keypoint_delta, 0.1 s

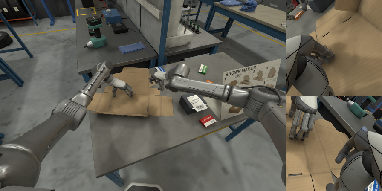R 80 600 596, -10 99 12, -71 -16 68, 29, tips 15 20 122, 16 82 124, 7 47 80, -11 44 72. L -147 682 583, 4 100 -4, -100 4 3, 102, tips 9 8 133, 25 -112 135, 7 -109 135, -11 -113 131. Base. Head 3 49. Camera 699, 0 76 65, 100 0 0

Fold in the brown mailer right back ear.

R519519548501499505498498502t500500500i499499499m500500500r499500500 L501514500492497493501501497t501498501i500500500m496493501r500500500 B500500500
